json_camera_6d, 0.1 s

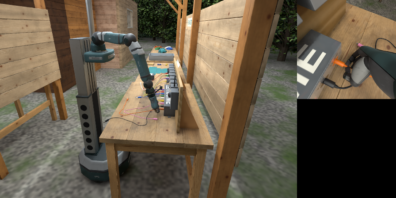R 89 91 1414, 43 57 70, -9 80 -60, 0, tips 13 41 104, 19 54 107, 7 44 67. Base. Camera 1509, 1 -92 -39
{"arm": {"position": [0.089, 0.091, 1.414], "rotation": [0.898, -0.191, -0.395, -0.093, 0.796, -0.598], "gripper": 0.000, "thumb": [0.013, 0.041, 0.104], "index": [0.019, 0.054, 0.107], "middle": [0.007, 0.044, 0.067]}, "base": [0.000, 0.000, 0.000]}

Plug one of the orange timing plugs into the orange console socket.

{"arm": {"position": [0.090, 0.091, 1.414], "rotation": [0.899, -0.194, -0.392, -0.089, 0.796, -0.598], "gripper": 0.011, "thumb": [0.017, 0.027, 0.108], "index": [0.017, 0.066, 0.108], "middle": [0.006, 0.043, 0.072]}, "base": [0.000, 0.000, 0.000]}
